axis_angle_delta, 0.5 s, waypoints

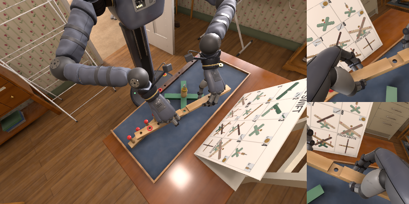R 613 -211 136, 5 30 -95, 99 -13 1, 23, tips 16 27 124, 23 65 125, 7 65 125, -10 41 57, -22 41 52. L 631 -69 136, -4 -31 -95, -99 12 0, 23, tips 15 -28 124, 24 -66 125, 7 -66 125, -10 -41 57, -21 -41 52. Base. Camera 811 -358 659, -50 19 -85, 55 82 -14

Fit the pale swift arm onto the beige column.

right position: -7.4 5.6 2.3; rotation: 0.03 0.02 -1.00 16.3; gripper: 0.8; thumb: 0.2 2.1 -0.7; index: -0.2 -1.2 -0.4; middle: -0.1 -1.0 -0.4; ring: 0.0 0.2 -0.1; little: 0.0 0.0 0.0
left position: -3.4 4.4 2.4; rotation: 0.00 0.02 -1.00 16.2; gripper: 0.8; thumb: 0.2 -2.0 -0.6; index: -0.1 0.9 -0.3; middle: -0.1 1.1 -0.4; ring: -0.1 -0.3 -0.2; little: 0.0 0.0 0.0
